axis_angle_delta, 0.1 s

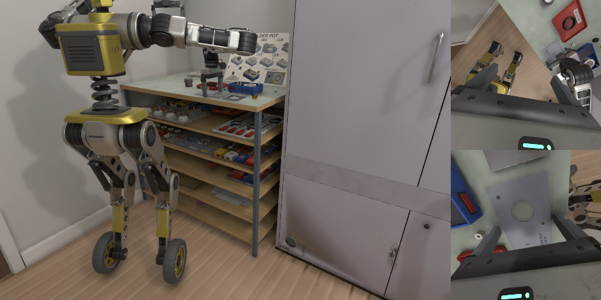R 349 -322 862, 0 0 -100, -90 44 0, 110. L 320 -142 1166, 0 0 -100, 20 -98 0, 110. Base. Camera -974 -631 1156, 90 17 -41, 18 -98 -3

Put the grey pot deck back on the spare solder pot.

right rotation: -0.13 -0.99 -0.08 0.1; gripper: 7.0
left position: 0.0 0.0 0.0
base: 0.0 0.0 0.0
